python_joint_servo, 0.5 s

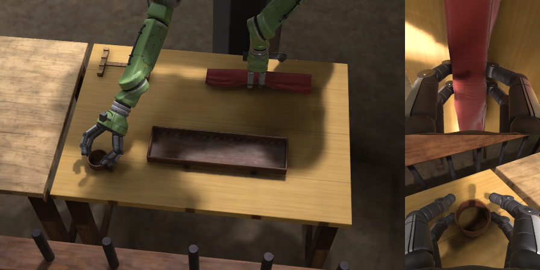R joints 15 28 -1 40 127 13 -39, 721 -404 35, 79 -36 -50, -42 -91 0, 53, tips 18 -34 147, 18 35 146, -18 37 147, -18 -37 147. L joints -28 -24 33 85 142 115 -8, 345 55 13, 0 0 -100, 100 3 0, 17, tips 18 15 144, 18 -17 144, -18 -17 144, -18 15 143. Torso joints 748. Base. Camera 1654 54 1589, -56 -8 -83, -13 99 -1
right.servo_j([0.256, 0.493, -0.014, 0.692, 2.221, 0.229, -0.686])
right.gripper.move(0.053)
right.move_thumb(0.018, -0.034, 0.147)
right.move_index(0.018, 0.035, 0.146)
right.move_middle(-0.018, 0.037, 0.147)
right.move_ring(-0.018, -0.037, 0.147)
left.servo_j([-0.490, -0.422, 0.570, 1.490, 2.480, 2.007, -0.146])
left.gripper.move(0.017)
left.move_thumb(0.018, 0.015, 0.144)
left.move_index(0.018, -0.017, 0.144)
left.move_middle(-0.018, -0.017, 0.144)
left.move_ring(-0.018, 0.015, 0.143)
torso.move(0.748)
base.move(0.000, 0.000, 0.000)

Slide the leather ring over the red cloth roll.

right.servo_j([0.250, 0.231, 0.387, 0.740, 2.580, 0.434, -1.141])
right.gripper.move(0.054)
right.move_thumb(0.018, -0.035, 0.147)
right.move_middle(-0.018, 0.024, 0.145)
right.move_ring(-0.018, -0.026, 0.145)
left.servo_j([-0.491, -0.422, 0.571, 1.490, 2.478, 2.009, -0.146])
left.gripper.move(0.002)
left.move_thumb(0.018, -0.008, 0.132)
left.move_index(0.018, 0.018, 0.125)
left.move_middle(-0.018, 0.017, 0.126)
left.move_ring(-0.018, -0.018, 0.126)
